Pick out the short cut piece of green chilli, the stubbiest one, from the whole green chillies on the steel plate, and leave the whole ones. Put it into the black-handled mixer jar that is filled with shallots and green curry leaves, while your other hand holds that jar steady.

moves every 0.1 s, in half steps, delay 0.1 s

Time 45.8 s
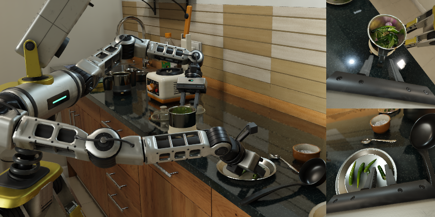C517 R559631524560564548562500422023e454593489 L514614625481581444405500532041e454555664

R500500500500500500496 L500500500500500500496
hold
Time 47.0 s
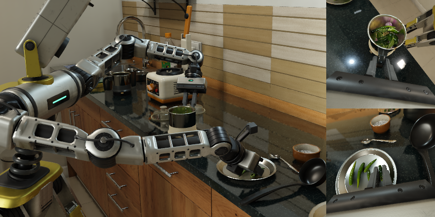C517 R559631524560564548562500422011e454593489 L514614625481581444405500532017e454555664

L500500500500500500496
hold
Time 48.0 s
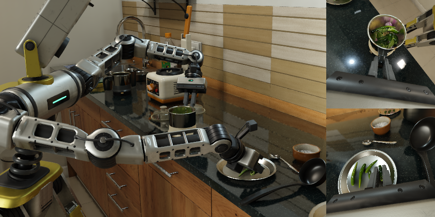C517 R559626524560564548563500422011e454593488 L514614625481581444405500533014e454555664

R487426523501496498500
R476426540501494498500
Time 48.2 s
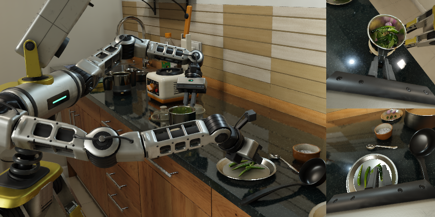C517 R557618527559564549564500423011e454591486 L514614625481581444405500533014e454555664

R467432555503492500500
R458448574504488498500e498510499
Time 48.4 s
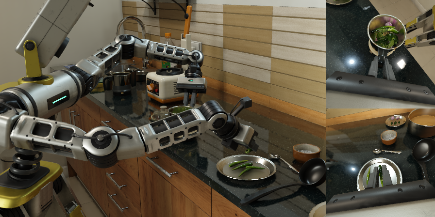C517 R554610532558563551566500425011e454591484 L514614625481581444405500533014e454555664

R451460586505488496500
R449470592504488498500
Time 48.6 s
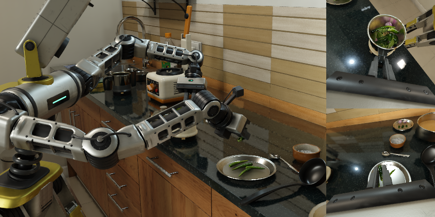C517 R548606542557561555569501428011e454593484 L514614625481581444405500533014e454555664

R448470593502486497500
R445472594505486496500
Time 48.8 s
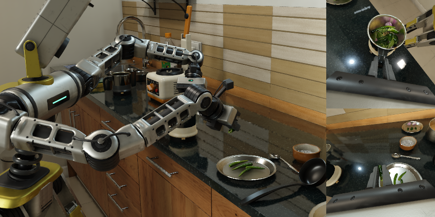C517 R543602552555560558573500431011e454593486 L514614625481581444405500533014e454555664

R445472594505486496500
R446472592504486498500
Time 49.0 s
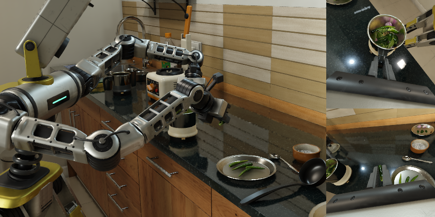C517 R537599562552558562576501435011e454594488 L514614625481581444405500533014e454555664

R448470593502486497500
R447474591502488497500
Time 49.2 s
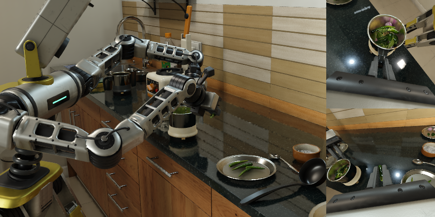C517 R531596572550557565579500439011e455593492 L514614625481581444405500533014e454555664

R447480591504488498500
R448486589504488498500
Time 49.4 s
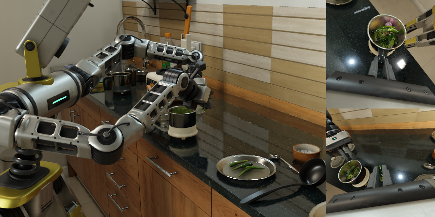C517 R525594582547556568582501443011e455593496 L514614625481581444405500533014e454555664

R451490586502490497500e502488537
R452496582502492497500e504478528
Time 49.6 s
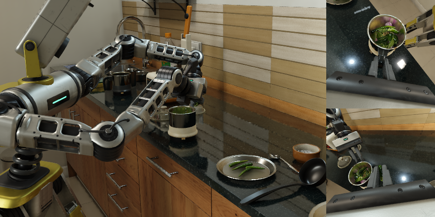C517 R520593592545555570584500446011e455592500 L514614625481581444405500533014e454555664

R454504578503494500500e502476524
R462518569503494500500e502480524
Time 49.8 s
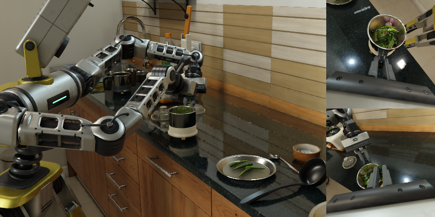C517 R514593601544554572585500448011e455589503 L514614625481581444405500533014e454555664

R472530559e499490524
R484538541501498498500
